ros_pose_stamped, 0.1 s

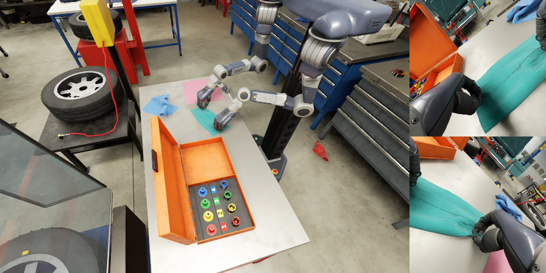R 447 -111 15, 0 0 -100, 98 19 0, 0, tips 16 44 122, 23 57 125, 6 56 124, -10 43 56, -22 41 51. L 405 86 14, 4 1 -100, -97 -24 -4, 0, tips 16 -46 122, 23 -56 123, 6 -54 123, -10 -40 64, -21 -39 58. Base. Camera 670 765 817, -16 -62 -77, -97 26 -1
right_pose: {position: {x: 0.4469, y: -0.1113, z: 0.0152}, orientation: {x: -0.635, y: -0.772, z: -0.002, w: 0.001}}
right_gripper: {position: 0.0000}
right_thumb: {thumb_x: 0.0157, thumb_y: 0.0439, thumb_z: 0.1219}
right_index: {index_x: 0.0230, index_y: 0.0566, index_z: 0.1245}
right_middle: {middle_x: 0.0060, middle_y: 0.0557, middle_z: 0.1238}
right_ring: {ring_x: -0.0097, ring_y: 0.0430, ring_z: 0.0558}
right_little: {little_x: -0.0217, little_y: 0.0413, little_z: 0.0512}
left_pose: {position: {x: 0.4051, y: 0.0855, z: 0.0143}, orientation: {x: -0.788, y: 0.615, z: -0.012, w: 0.015}}
left_gripper: {position: 0.0000}
left_thumb: {thumb_x: 0.0160, thumb_y: -0.0463, thumb_z: 0.1215}
left_index: {index_x: 0.0227, index_y: -0.0561, index_z: 0.1234}
left_middle: {middle_x: 0.0062, middle_y: -0.0537, middle_z: 0.1228}
left_ring: {ring_x: -0.0102, ring_y: -0.0404, ring_z: 0.0639}
left_little: {little_x: -0.0212, little_y: -0.0392, little_z: 0.0577}
base: {forward: 0.0000, left: 0.0000, turn_left: 0.000}

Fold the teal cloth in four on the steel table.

right_pose: {position: {x: 0.4471, y: -0.1114, z: 0.0143}, orientation: {x: -0.635, y: -0.772, z: -0.001, w: 0.001}}
right_thumb: {thumb_x: 0.0179, thumb_y: 0.0637, thumb_z: 0.1125}
right_index: {index_x: 0.0209, index_y: 0.0445, index_z: 0.1195}
right_middle: {middle_x: 0.0054, middle_y: 0.0456, middle_z: 0.1187}
right_ring: {ring_x: -0.0098, ring_y: 0.0432, ring_z: 0.0556}
right_little: {little_x: -0.0213, little_y: 0.0416, little_z: 0.0519}
left_pose: {position: {x: 0.4043, y: 0.0857, z: 0.0118}, orientation: {x: -0.789, y: 0.615, z: -0.010, w: 0.014}}
left_thumb: {thumb_x: 0.0175, thumb_y: -0.0605, thumb_z: 0.1151}
left_index: {index_x: 0.0217, index_y: -0.0497, index_z: 0.1219}
left_middle: {middle_x: 0.0057, middle_y: -0.0479, middle_z: 0.1204}
left_ring: {ring_x: -0.0102, ring_y: -0.0404, ring_z: 0.0611}
left_little: {little_x: -0.0203, little_y: -0.0397, little_z: 0.0560}
